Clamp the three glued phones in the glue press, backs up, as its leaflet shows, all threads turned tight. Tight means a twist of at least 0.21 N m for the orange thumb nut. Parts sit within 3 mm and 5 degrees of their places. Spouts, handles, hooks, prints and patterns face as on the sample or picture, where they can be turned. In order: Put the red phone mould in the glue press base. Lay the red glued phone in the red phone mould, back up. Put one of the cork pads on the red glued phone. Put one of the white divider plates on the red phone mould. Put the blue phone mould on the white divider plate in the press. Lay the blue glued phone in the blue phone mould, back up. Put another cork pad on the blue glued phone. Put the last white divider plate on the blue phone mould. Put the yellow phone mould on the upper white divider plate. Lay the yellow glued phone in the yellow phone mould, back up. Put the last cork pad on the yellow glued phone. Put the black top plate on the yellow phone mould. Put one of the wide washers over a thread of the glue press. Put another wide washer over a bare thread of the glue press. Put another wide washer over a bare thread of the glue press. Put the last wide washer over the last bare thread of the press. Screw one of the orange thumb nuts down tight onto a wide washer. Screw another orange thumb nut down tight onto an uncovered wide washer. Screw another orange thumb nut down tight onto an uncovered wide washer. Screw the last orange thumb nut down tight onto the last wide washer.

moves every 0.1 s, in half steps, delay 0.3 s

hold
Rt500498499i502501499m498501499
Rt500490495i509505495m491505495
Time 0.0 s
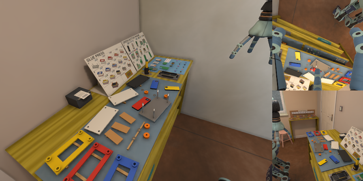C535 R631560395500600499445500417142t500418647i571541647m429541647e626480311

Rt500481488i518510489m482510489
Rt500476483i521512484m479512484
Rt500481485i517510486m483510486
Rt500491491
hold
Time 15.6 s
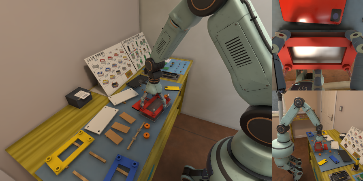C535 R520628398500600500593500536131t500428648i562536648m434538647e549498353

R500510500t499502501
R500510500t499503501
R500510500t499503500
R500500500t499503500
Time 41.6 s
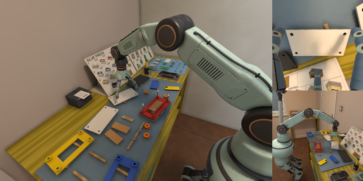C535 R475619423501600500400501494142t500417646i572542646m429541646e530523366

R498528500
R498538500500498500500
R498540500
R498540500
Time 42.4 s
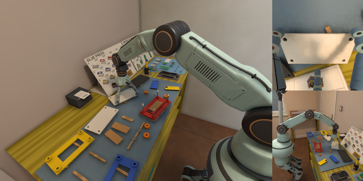C535 R475630423500600500400500493142t500417646i572542646m429541646e529528367

R500504500
hold
hold
Rt500506501i496497501m506497501
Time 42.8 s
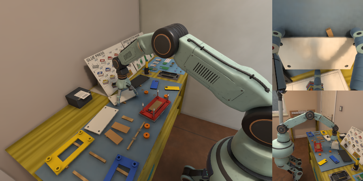C535 R475634423500600500400500493142t500417646i572542646m429541646e528530368

Rt500513501i490494501m511494501
Rt500510501i493496501m506496501
Rt500502501i496498502m503498502
Rt500502502i494497503m509495504
hold
Rt500505501i492497501m510494502
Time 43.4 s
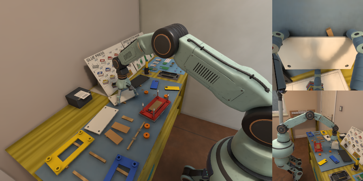C535 R475634423500600500400500493134t500427647i565537647m434538646e528531368

Ri493499501
Ri493500501
hold
hold
R500484500
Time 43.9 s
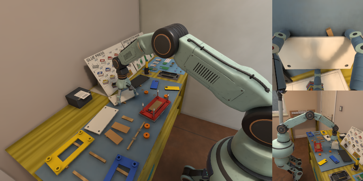C535 R475634423500600500400500493132t500427648i564536648m435537647e528530368

R502464499
R514444493502498500500m509494502
R528434484500496500500i493500501
R550436471500492500500
R566448462500490500500t499503501i494501501m510494503
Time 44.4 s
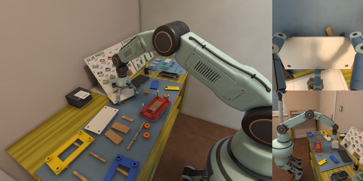C535 R476627422500600500400500492131t500427648i563536648m435537647e530525366

R574456456500488500500t500504501i494497502m510495503
R579462453500486500500
R581468453500484498500
R583470454499482498500
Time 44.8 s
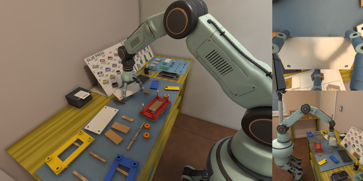C535 R489615414500600501401500485132t500427648i563536648m434537647e539508359

R581472453498484500500m509495502
R581474453500486500500i494499501
R579478453500486498500
R576486456499488498500
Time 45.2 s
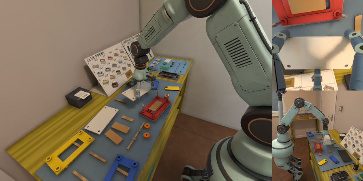C535 R505610405499600500403500474131t500427648i563535649m435537647e547497351

R564502464499492498500i494500501
R552516471499494498500
R533526481m509494503
R514526491500500500500
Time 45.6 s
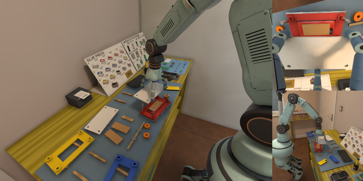C535 R521606395499600501406500465131t500427648i563535649m435537647e558487341

R505516497
Ri494500501
R500500500m509494502
hold
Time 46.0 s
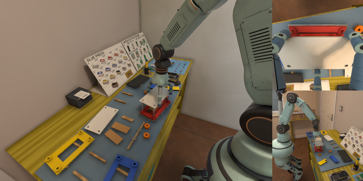C535 R527611391500600500407500464131t500427648i562535649m434537647e560486340

Ri494498501m510495502
R498502500498500500500
R498506500499500498500
R498508500
R498506500
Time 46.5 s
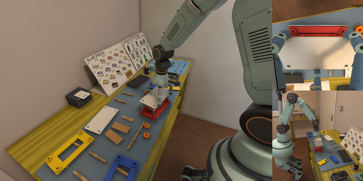C535 R527612391500600500407500464130t500427648i562535648m434537647e559487341

R500508500
R500510500
R500510500m509495502
R500510500
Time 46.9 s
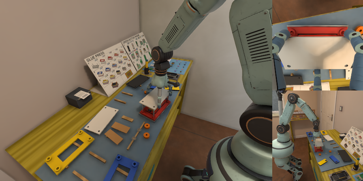C535 R527613391501600499407501464130t500427648i562534648m434537647e559487342

R500510500
R500510500
R500510498
R500510498
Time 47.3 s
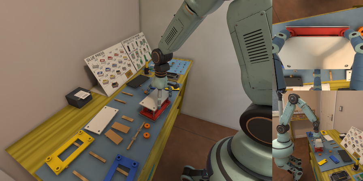C535 R527616391501600499407501464130t500427648i562534648m434537647e558488343

R500510500
R500510502i494500501
R500510500
R500510500
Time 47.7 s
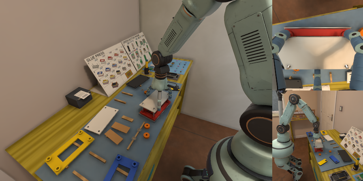C535 R527618391501600499407501464130t500427648i562534648m434537647e556489345

R500510500m509494503
R500510500
R500510500
R500510500
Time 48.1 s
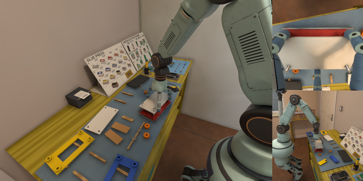C535 R527621391501600499407501464130t500427648i562535648m434537647e556490346

R500512500
R500512500
R500510500i495498501m510496502
R500510500
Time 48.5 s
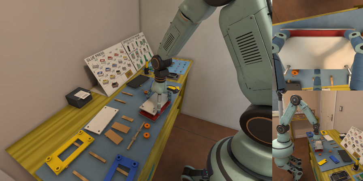C535 R527623391501600499407501464130t500427648i562535648m434537647e554492347

R500510500
R500510500i494499501m509495502
R500510500
R500510500m508494502
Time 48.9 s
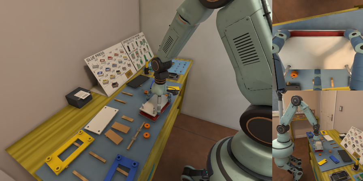C535 R527626391501600499407501464130t500427648i563534648m435537647e554492349

R500510500i493500501
R500508500
R500504500
R500502500
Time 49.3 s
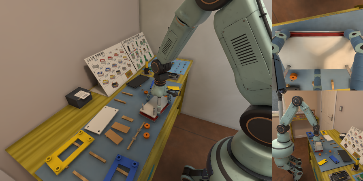C535 R527628391501600499407501464130t500427648i562534648m434537647e552494350

hold
Ri495500502
Rt500503500i496500501m507496502
Rt500501500i498500500m502499501
Rt500499500i501500500m499500500
Rt500497500i503502500m497501500
Rt500495500i504503500m496502500
Rt500490499i507505499m494504499
Rt500493498i506505498m497503499
hold
